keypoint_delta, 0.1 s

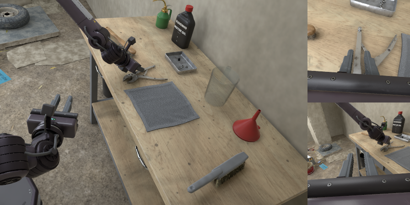R -166 524 516, -1 11 99, 100 0 1, 22. L 54 705 964, 59 61 52, 66 0 -75, 23. Camera 1600, 12 68 72, 99 -17 0

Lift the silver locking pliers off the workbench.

R500500500 L501511500499500500499500500
